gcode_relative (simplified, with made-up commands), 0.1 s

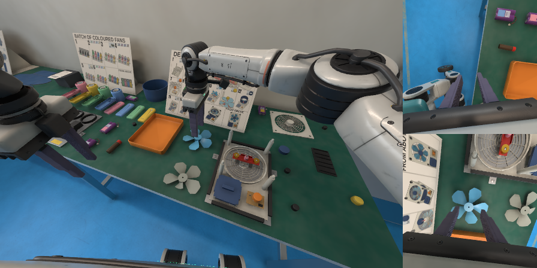R 540 47 72, -1 0 -100, -97 26 1, 58. L 316 327 135, 0 1 -100, 100 1 0, 40. Base. Head 4 46. Camera 151 6 444, 69 5 -72, 7 -100 0

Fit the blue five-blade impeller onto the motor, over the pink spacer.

T1 G91 G1 X0.1 Y0.0 Z-1.1
